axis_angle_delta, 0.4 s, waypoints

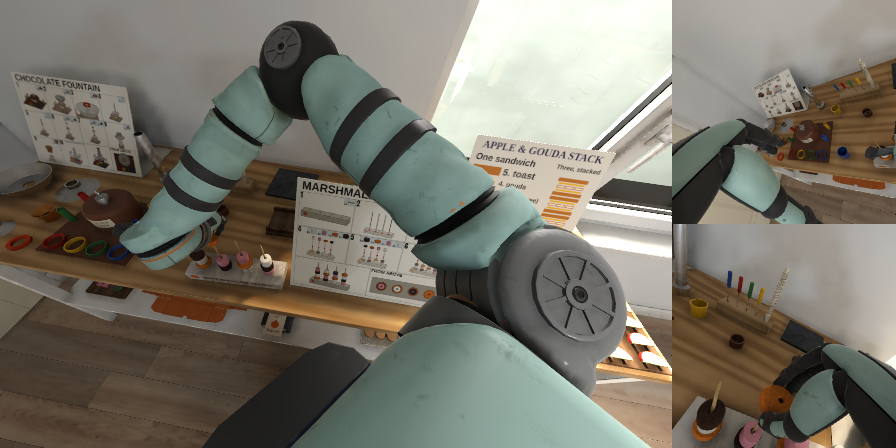R 507 -28 168, 27 18 -95, 56 -83 0, 26, tips 12 19 104, 18 57 105, 3 58 104. L 414 146 519, 0 0 -100, -100 0 0, 81, tips 13 10 103, 18 -89 104, 3 -90 105. Base. Head -39 47. Camera 108 -49 607, 46 -43 -78, -62 -78 7

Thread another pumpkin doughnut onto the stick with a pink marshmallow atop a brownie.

right position: 0.0 0.0 -5.0; rotation: -0.61 0.27 -0.74 0.5; gripper: 1.1; thumb: 0.0 1.0 -0.2; index: -0.1 -0.5 -0.1; middle: 0.0 -0.4 -0.1
left position: 0.0 0.0 0.0; rotation: -0.31 0.91 -0.25 0.2
base: 0.0 0.0 0.0
